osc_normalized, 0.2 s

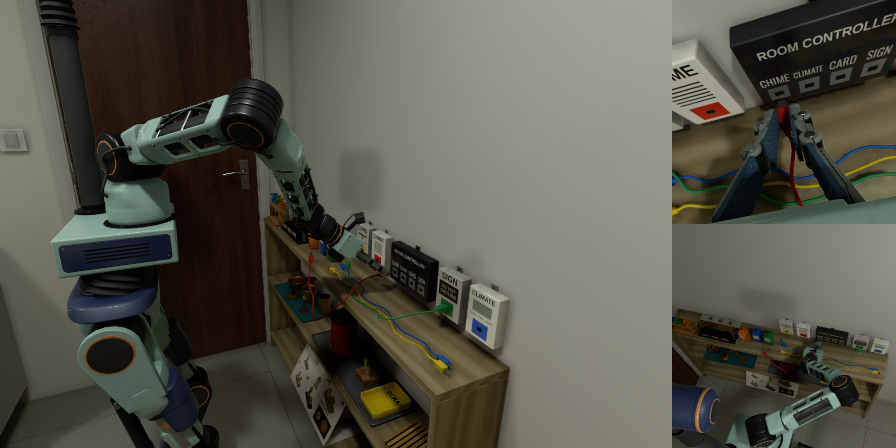R 625 -87 82, 77 -1 -64, -1 -100 1, 14. Base. Camera 113 -924 501, 39 88 -28, 91 -41 0

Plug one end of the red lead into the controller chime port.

[0.001, 0.004, -0.006, 0.001, 0.007, 0.004, 1.00, 0.000, 0.000, 0.000]
